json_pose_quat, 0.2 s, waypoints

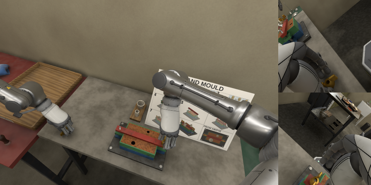R 508 -274 153, 0 0 -100, -98 -19 0, 46, tips 13 20 134, 26 82 135, 7 82 135, -11 44 71. L 436 195 22, 0 0 -100, 7 100 0, 27, tips 15 -29 134, 26 -73 136, 7 -73 136, -11 -44 71. Base. Camera 198 -219 707, 66 17 -73, 32 -94 7
{"right": {"position": [0.508, -0.274, 0.153], "rotation": [0.001, 0.771, -0.636, 0.000], "gripper": 0.046, "thumb": [0.013, 0.020, 0.134], "index": [0.026, 0.082, 0.135], "middle": [0.007, 0.082, 0.135], "ring": [-0.011, 0.044, 0.071]}, "left": {"position": [0.436, 0.195, 0.022], "rotation": [0.001, -0.035, -0.999, 0.001], "gripper": 0.027, "thumb": [0.015, -0.029, 0.134], "index": [0.026, -0.073, 0.136], "middle": [0.007, -0.073, 0.136], "ring": [-0.011, -0.044, 0.071]}, "base": [0.000, 0.000, 0.000]}

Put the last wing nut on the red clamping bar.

{"right": {"thumb": [0.014, 0.019, 0.134], "ring": [-0.011, 0.044, 0.070]}, "left": {"position": [0.435, 0.196, 0.017], "rotation": [0.000, -0.035, -0.999, 0.002], "gripper": 0.016, "thumb": [0.015, -0.033, 0.134], "index": [0.026, -0.065, 0.135], "middle": [0.007, -0.066, 0.136], "ring": [-0.011, -0.044, 0.070]}}
